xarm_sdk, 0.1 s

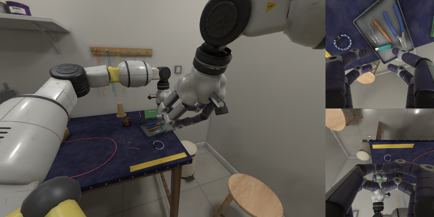R 567 205 265, 29 32 -90, -78 63 -3, 0, tips 0 0 234, 29 18 173, -29 18 173, -29 -18 173. L 811 461 98, 4 -6 -100, 88 48 0, 69, tips 29 54 235, 29 -41 221, -29 -38 217, -29 41 222. Camera 171 53 485, 77 52 -36, 56 -83 0
right.set_servo_cartesian([566.6, 204.6, 265.2, -177.8, 25.5, -128.0])
right.set_gripper_position(0)
right.move_thumb(0.2, 0.0, 234.5)
right.move_index(29.5, 18.0, 173.0)
right.move_middle(-29.5, 17.7, 173.0)
right.move_ring(-29.5, -17.7, 173.0)
left.set_servo_cartesian([811.0, 461.3, 98.0, 179.7, 3.8, 118.9])
left.set_gripper_position(292)
left.move_thumb(29.2, 54.1, 234.6)
left.move_index(29.5, -40.8, 221.4)
left.move_middle(-29.5, -37.8, 216.5)
left.move_ring(-29.5, 40.9, 221.9)

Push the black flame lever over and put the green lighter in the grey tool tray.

right.set_servo_cartesian([566.6, 204.2, 265.3, -177.9, 25.5, -128.0])
right.move_index(29.5, 18.5, 173.6)
right.move_middle(-29.5, 17.9, 172.9)
right.move_ring(-29.5, -17.8, 172.9)
left.set_servo_cartesian([809.4, 457.8, 93.0, 179.9, 3.1, 105.4])
left.set_gripper_position(217)
left.move_thumb(29.2, 42.6, 221.4)
left.move_index(29.5, -33.7, 210.7)
left.move_middle(-29.5, -33.1, 210.7)
left.move_ring(-29.5, 33.8, 210.7)
